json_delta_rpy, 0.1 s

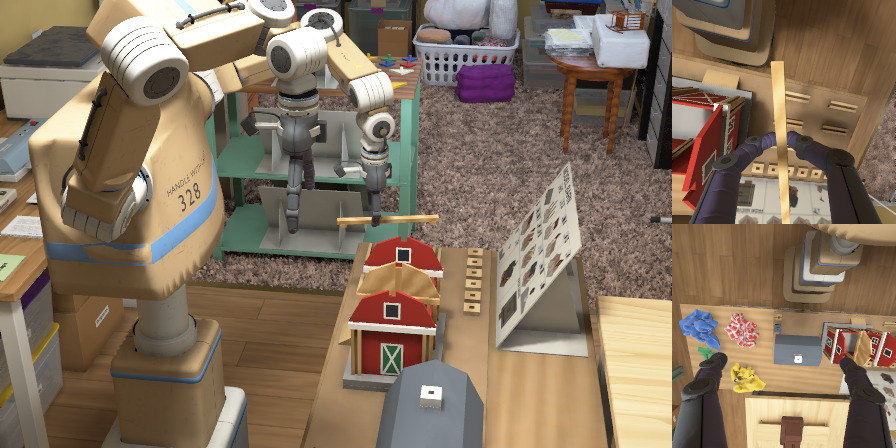R 336 -234 535, 0 0 -100, 0 100 0, 126, tips 0 -74 146, 0 74 147. L 388 330 223, -2 10 -99, -23 97 10, 5, tips 0 9 145, 0 -13 145. Base. Camera 583 -1530 1181, -13 88 -46, 99 14 -1

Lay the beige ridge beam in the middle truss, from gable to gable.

{"left": {"position": {"x": 2.9, "y": -7.1, "z": 6.8}, "rotation": {"roll": 0.3, "pitch": 0.2, "yaw": -4.1}, "grip": 0.00}}
